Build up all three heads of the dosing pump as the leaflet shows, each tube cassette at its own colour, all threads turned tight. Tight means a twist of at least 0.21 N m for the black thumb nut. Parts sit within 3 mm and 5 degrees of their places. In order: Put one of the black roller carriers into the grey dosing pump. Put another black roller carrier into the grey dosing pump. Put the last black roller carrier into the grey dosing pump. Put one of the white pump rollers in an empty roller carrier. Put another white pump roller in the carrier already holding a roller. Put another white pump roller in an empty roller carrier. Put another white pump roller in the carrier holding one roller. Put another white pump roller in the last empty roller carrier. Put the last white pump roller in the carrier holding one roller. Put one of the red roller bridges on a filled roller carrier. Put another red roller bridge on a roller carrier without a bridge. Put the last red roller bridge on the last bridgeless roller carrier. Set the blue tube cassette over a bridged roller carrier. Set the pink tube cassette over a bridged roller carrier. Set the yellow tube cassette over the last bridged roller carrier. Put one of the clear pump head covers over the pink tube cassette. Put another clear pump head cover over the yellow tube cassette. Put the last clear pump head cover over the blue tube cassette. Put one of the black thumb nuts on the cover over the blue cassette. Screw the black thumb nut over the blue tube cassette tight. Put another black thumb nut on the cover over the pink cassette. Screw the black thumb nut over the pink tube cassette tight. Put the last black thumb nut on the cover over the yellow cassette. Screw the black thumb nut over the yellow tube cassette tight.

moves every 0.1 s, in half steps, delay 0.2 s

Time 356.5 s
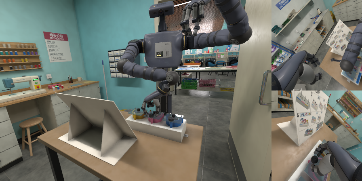C515 R515576408500600500405500533036t515521625i524572626m506572625r490539564l479539559e480512448 L555480383500600500587500549025t515473624i524433625m506434625r490460566l479461559e632481421

R498446501500488500500r500501501e482446485
R496428502500480500500r500501501e475434484
R493412504500472500500e470422487
R489400506502468499500e467412490
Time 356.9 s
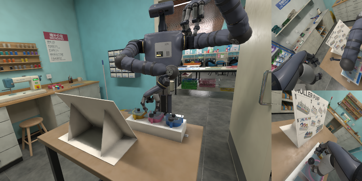C515 R514566408500600499403500524038t515521625i524573626m506573625r490540566l479539559e476501445 L555480383500600500587500549025t515473624i524433625m506434625r490460566l479461559e632481421

R479396507503466501500e458388498
R468400513501466502500e456376508 Le497502499
R449412519501466502500e447372524
R432430526500466500500e434382543
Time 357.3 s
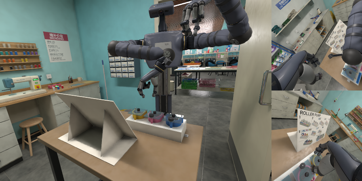C515 R509542411499600499400499496038t515521625i524573626m506573625r490540566l479539559e467479445 L555480383500600500587500550025t515473624i524433625m506434625r490460566l479461559e632482421

R416466534502466499500e424412557
R406498537502468499500e413458566
R404526537503468501500e410492569
R408542536501466502500e414510572
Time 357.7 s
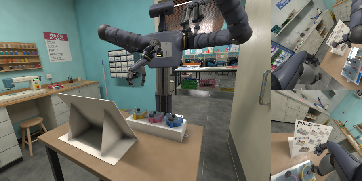C515 R493536417500600500403500474038t515521625i524573626m506573625r490540566l479539559e451460456 L556480383500600500587500549025t515473624i524433625m506434625r490460566l479461559e632482421

R416550541500466500500e420518578
R423552547500466500500e424528582
R429554554500466500500e419550599
R433556561500466500500e424570615
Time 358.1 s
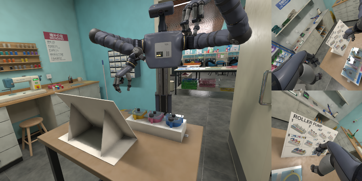C515 R475546425500600500413500451038t515521625i524573626m506573625r490540566l479539559e433464473 L555480383500600500587500549025t515473624i524433625m506434625r490460566l479461559e632482421

R439558568498468501500e430580631
R446556573498468501500e447568641 Le500498500
R455556579500466500500e467550643
R465554583500466500500e479532641
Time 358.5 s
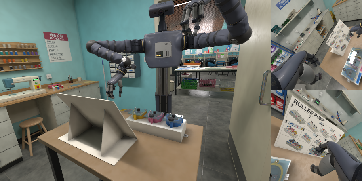C515 R460560442500600500430500428038t515521625i524573626m506573625r490540566l479539559e419479500 L555480383500600500587500549025t515473624i524433625m506434625r490460566l479461559e632481421

R473552588498466501500e493514634
R479554591498466501500
R482552592499468498500
R484552591499468498500
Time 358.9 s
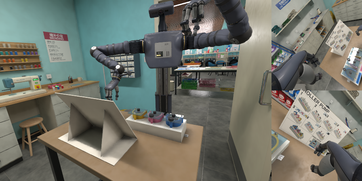C515 R455572461499600500451499413038t515521625i524573626m506573625r490540566l479539559e416483528 L555480383500600500587500549025t515473624i524433625m506434625r490460566l479461559e633481421

R485552590500466500500e514472572
R487552589500466500500e511468544 Le504498500
R490550578500470500500e510476522
R492550564500474500500e503492505
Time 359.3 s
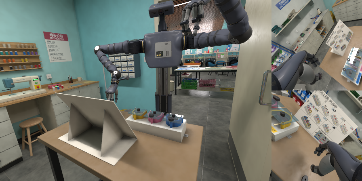C515 R452581478500600499471499404038t515521625i524573626m506573625r490540566l479539559e419477544 L555480383500600500587500549025t515473624i524433625m506434625r490460566l479461559e633481421

R492540541500482500500e500500491
R496532523500488500500e494504481
R500520509500492500500
R501506502
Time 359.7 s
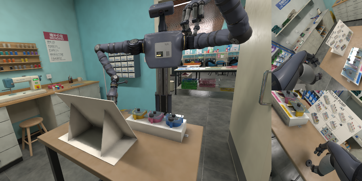C515 R450591488500600500486500401038t515521625i524573626m506573625r490540566l479539559e419477543 L555480383500600500587500549025t515473624i524433625m506434625r490460566l479461559e633481421

hold
hold
R499518498
R497538499
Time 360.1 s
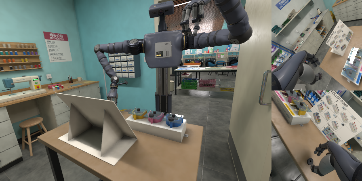C515 R450591488499600499487499401038t515521625i524573626m506573625r490540566l479539559e419477542 L555480383500600500587500549025t515473624i524433625m506434625r490460566l479461559e633481421

R497546499
R500542500
R502530499500502500500
R503518501
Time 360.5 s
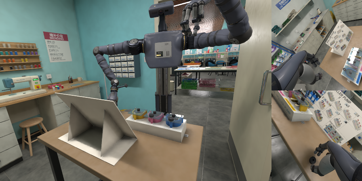C515 R450601488500600500487500401038t515521625i524573626m506573625r490540566l479539559e417484535 L555480383500600500587500549025t515473624i524433625m506434625r490460566l479461559e633481421

R501508502
hold
hold
Rt500506500i500494500m500495500
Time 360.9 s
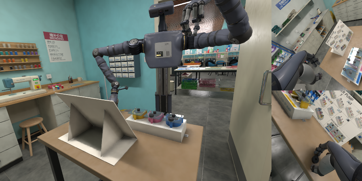C515 R450602488500600500486500401038t515521625i524573626m506573625r490540566l479539559e417486533 L555480383500600500587500549025t515473624i524433625m506434625r490460566l479461559e633481421

hold
Ri500494500m500495500
Rt500505500i500494500m500495500
Rt500505500i500494500m500495500
Rt500505500i500494500m500495500
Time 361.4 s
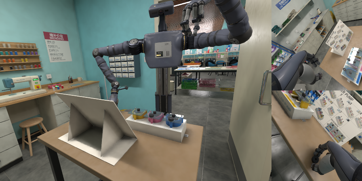C515 R450602488500600500486500401025t515527625i524566626m506567625r490540566l479539559e417486533 L555480383500600500587500549025t515473624i524433625m506434625r490460566l479461559e633481421

Rt500500499i499498500m500495500
Rt501506498i499496499m500498499
Rt501512497i499494498m500496498r500500497l500500498
Rt502518495i499492497m500495497l501500497
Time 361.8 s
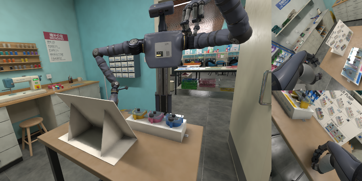C515 R450602488500600500486500401022t514526625i524563626m506564626r490540566l479539559e417486533 L555480383500600500587500549025t515473624i524433625m506434625r490460566l479461559e633481421

R500494500t502516496
R500482500500498500500t502516496m500494498r500500497l501501498
R501468490500490500500i498492498l500500498
R505454472500478500500r500500497l500500498
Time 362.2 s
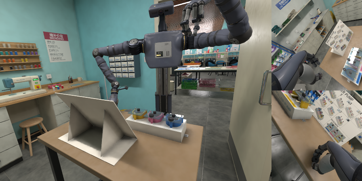C515 R450601488500600500486500401020t515529624i524563626m506564625r491540562l479540556e417484534 L555480383500600500587500549025t515473624i524433625m506434625r490460566l479461559e633481421

R509450454500470500500t501515496r499500497l500500498
R512454434500464500500
R514462426500464500500i499491497m499493497r500501497l500501498
R515470431500468500500
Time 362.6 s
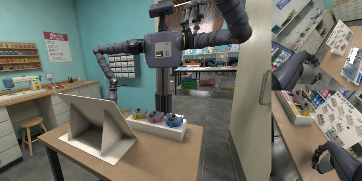C515 R451592481499600500503500400020t515529624i524563626m507565625r490540559l479540554e418479540 L555480383500600500587500549025t515473624i524433625m506434625r490460566l479461559e633481421

R512478439500470500500
R512480443500472500500r499501499l500501498
R515482448499476498500
R517484452499478498500
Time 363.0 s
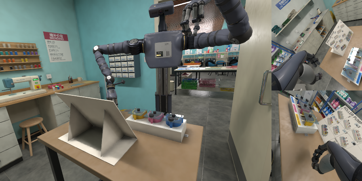C515 R455586465500600500529500404019t514529624i524563626m506564625r490541557l478541552e417481536 L555480383500600500587500549025t515473624i524433625m506434625r490460566l479461559e633481421

R518482449500476500500r500502499
R525480441500470500500
R530478438500468500500e500528462
R542474436500464500500e500534454
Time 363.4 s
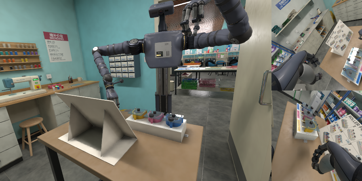C515 R458582455500600500543499410019t514529624i524563626m506564625r490543556l478542551e417485529 L555480383500600500587500549025t515473624i524433625m506434625r490460566l479461559e633481421

R552474437500462500500
R559472436500460500500
R563472440500460500500
R567472443500460500500
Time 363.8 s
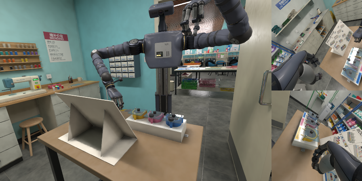C515 R468577441501600499566499425019t514529624i524563626m506564625r490543556l478542551e417492518 L555480383500600500587500549025t515473624i524433625m506434625r490460566l479461559e633481421

R569474447500462500500
R568478449500464500500
R564484454500466500500
R549492464498472501500
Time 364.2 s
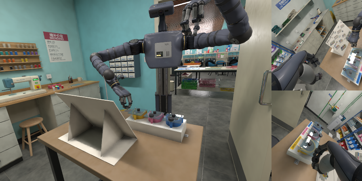C515 R482571429501600500585499447019t514529624i524563626m506564625r490543556l478542551e421498501 L555480383500600500587500549025t515473624i524433625m506434625r490460566l479461559e633481421

R532504476498480501500
R517506489
R505502497500498500500
hold
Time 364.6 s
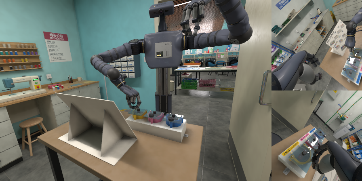C515 R492571422500600500593500464019t514529624i524563626m506564625r490543556l478542551e425502491 L555480383500600500587500549025t515473624i524433625m506434625r490460566l479461559e633481421

R498500501
hold
R498508501
R499516503
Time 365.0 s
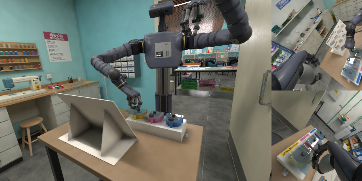C515 R492571422500600500593500464019t514529624i524563626m506564625r490543556l478542551e425502491 L555480383500600500587500549025t515473624i524433625m506434625r490460566l479461559e633481421

R499518503
R500516500
R500514500
R501512502
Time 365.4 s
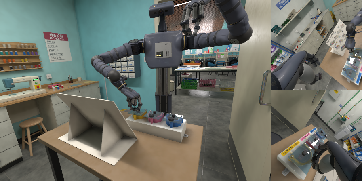C515 R491574422500600500593500464019t514529624i524563626m506564625r490543556l478542551e426504491 L555480383500600500587500549025t515473624i524433625m506434625r490460566l479461559e633481421

hold
R500502500
hold
hold
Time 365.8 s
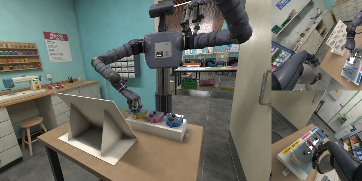C515 R492576422500600500593500464019t514529624i524563626m506564625r490543556l478542551e426504491 L555480383500600500587500549025t515473624i524433625m506434625r490460566l479461559e633481421

R500504500e500494496
R500508500t502511497i498493498m500495498
Rt501504499i499498499m500498499
Rt500499500i500501500m500501500
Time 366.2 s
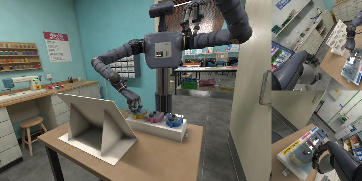C515 R492577422500600500593500464019t514529624i524563626m506564625r490543556l478542551e426504491 L555480383500600500587500549025t515473624i524433625m506434625r490460566l479461559e633481421

Rt500498500i500502500m500502500
Rt500497500i500503500m500503500
Rt500496500i500504500m500504500
Rt501494500i500509500m500508500r500498503l500499504
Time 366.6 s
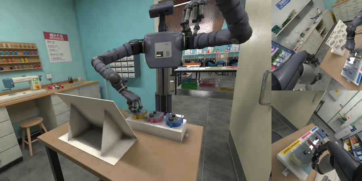C515 R492577422500600500593500464023t514527624i524565626m506566625r490543556l478542551e426504491 L555480383500600500587500549025t515473624i524433625m506434625r490460566l479461559e633481421

Ri500506500m500505500r500499503l500499503
Rr500498506l501498506
Rm501500500r500499503l501499503
Rr500500502l500500502
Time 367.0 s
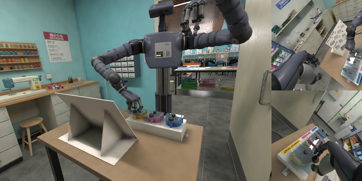C515 R491577422500600500593500464036t515522624i524573626m506573625r490542559l478541554e426504491 L555480383500600500587500549025t515473624i524433625m506434625r490460566l479461559e633481421

Rr500500502l500500502
R502498499500494500500
R501498497500464500500r500500502
R499500498500430500500r500500502l500500502
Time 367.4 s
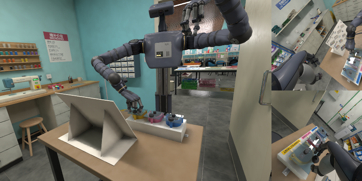C515 R491577422500600500593500464037t515521624i524573626m507573625r490541562l478540557e426504490 L555480383500600500587500549025t515473624i524433625m506434625r490460566l479461559e633481421

R500500500500414500500r500500502
R502498499500412500500l501500501
R502498499501412502500r500499501
R500498500501418502500r500499501e546496434
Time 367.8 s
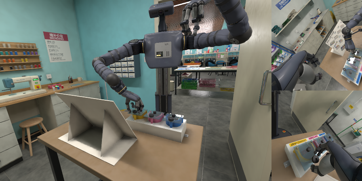C515 R491577422501600499598499521037t515521624i524573626m507573625r490541565l478539559e433507480 L555480383500600500587500549025t515473624i524433625m506434625r490460566l479461559e633481421

R500500500503448501500
hold
hold
Rt500504500i499495500m500496500
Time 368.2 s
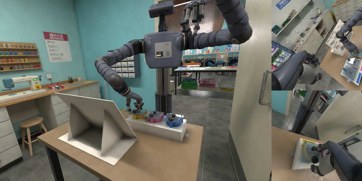C515 R492577422501600501582499557037t515521624i524573626m507573625r490540566l479539559e440507471 L556480383500600500587500549025t515473624i524433625m506434625r490460566l479461559e633481421

Rt500505500i499494500m500495500
Rt500505500i500494500
Rt500504500i500494500m500495500
Rt500504500i500494500m500495500
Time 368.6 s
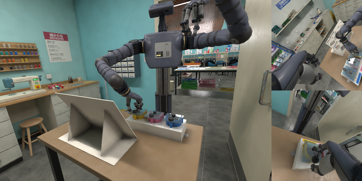C515 R491577422500600501582499557029t515525624i523568626m507569625r490540566l479539559e440507471 L555480383500600500587500549025t515473624i524433625m506434625r490460566l479461559e633481421

Rt500504500i500494500m500495500
Rt500499500i500499499m500498500
Rt500505499i499496499m500498499
Rt501511497i499494498m499496498r500500497l500500498
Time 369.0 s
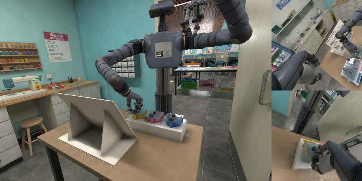C515 R492577422500600501582499557022t515527625i524563626m507565625r490540566l479539559e440507471 L555480383500600500587500549025t515473624i524433625m506434625r490460566l479461559e633481421

Rt501516496i499492498m499494498
R500500500500508500500t501514496m499494498r500500497l501500497
R500500500498546501500t501514496i499491497m500493497r500500497
R500500500498586501500r500500497l501500498
R500500500499606498500r500500497l500500498e445490578
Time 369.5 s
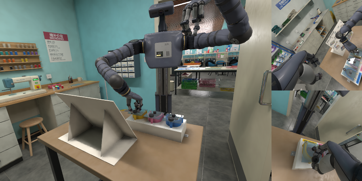C515 R492577422500600501586500552019t515529624i524563626m506564625r490540563l479539557e437507474 L555480383500600500587500549025t515473624i524433625m506434625r490460566l479461559e633481421

R498500501499608498500i498492498m500493498r500500497l500500498
R498500501500596500500
R500500500498582501500r500501497l500501498
R500500500497570499500t502511497i498493498m500494498r500501498l500500498
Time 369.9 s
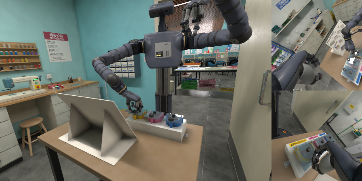C515 R492577422500600501596500471019t514529624i524562626m507565625r490540559l479539554e427504489 L555480383500600500587500549025t515473624i524433625m506434625r490460566l479461559e633481421

R500498500499544498500t501504499i500498499m500498499r499500500l501500500
R500498500500518500500t499500500i500501500m500501500r500499502l500500501
R499500498500504500500t500498500i500502500m500502500l500500502
Rt500497500i500503500m500503500
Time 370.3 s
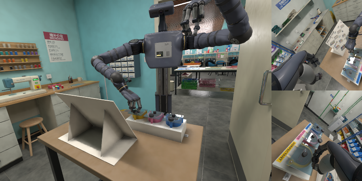C515 R492577422500600500581500441021t514528624i524563626m507565625r490540558l479540553e425503494 L555480383500600500587500549025t515473624i524433625m506434625r490460566l479461559e633481421

Rt500496500i500504500m500504500
Rt500494500i500510500m500506500r500500502l500500502
Rt501496500i499507500l500499504
Rr500500502
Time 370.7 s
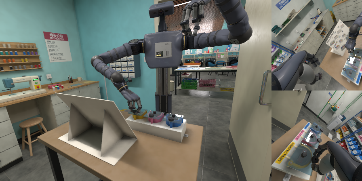C515 R492577422500600500581500441030t514524624i524568626m507570625r490540560l478540555e425503494 L555480383500600500587500549025t515473624i524433625m506434625r490460566l479461559e633481421

Rr500500502
Rr500500502l501500502
R506502499500498500500r500500502
R511504496500496500500r500500502
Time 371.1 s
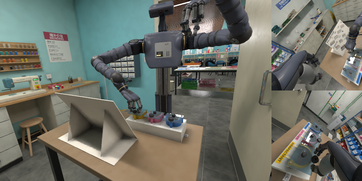C515 R491577422500600500581500441036t515521624i524573626m507573625r491539563l478539558e425503494 L555480383500600500587500549025t515473624i524433625m506434625r490460566l479461559e633481421

R526502502
R541500508r500500502
R545500494r500501501
R540500474t502506500e520508462
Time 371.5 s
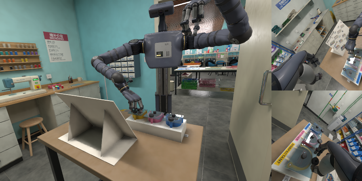C515 R496577422500600500582500442041t514517625i524573626m507573625r491539565l479539559e426504491 L555480383500600500587500549025t515473624i524433625m506434625r490460566l479461559e633481421

R515498456
R487498450t497509499
R460500469t492506499
R446502497t490500500
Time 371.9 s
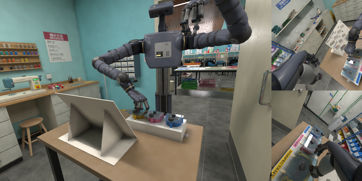C515 R501577416500600500582500442033t523525624i524573626m507573625r491540566l479539559e430505485 L556480384500600500587500549025t515473624i524433625m506434625r490460566l479461559e633481421

R456504528t492495501
R481504549t496491502
R514502547t500489502
R541502533t505491501
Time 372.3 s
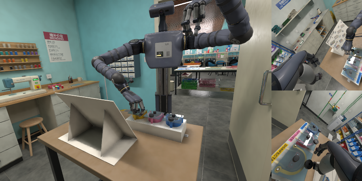C515 R493577417500600500582499442028t510529623i524573626m507573625r491540566l479539559e426504490 L555481383500600500587500550025t515473624i524433625m506434625r490460566l479461559e633481421

R549500503t508496500
R542500473t509503500
R515498453t506508500
R488498449t501513499e512496473
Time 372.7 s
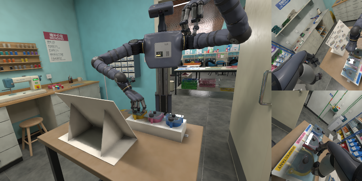C515 R500578421500600500582500442048t517509625i524573626m507573625r491540566l479539559e428506488 L555480384500600500587500549025t515473624i524433625m506434625r490460566l479461559e632481421

R462500468t495513499
R445500491t487510499 L498502496
R451500520t485499501
R475504546t487490502
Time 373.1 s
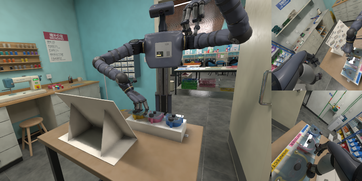C515 R497577415501600500581499442023t524534622i524573626m507573625r491540566l479539559e428505487 L557480383500600500587500550025t515473624i524433625m506434625r490460566l479461559e633481421

R504504548t491481504
R529506541t499476505
R541508516t505472506
R537508493t512472506 L501496506
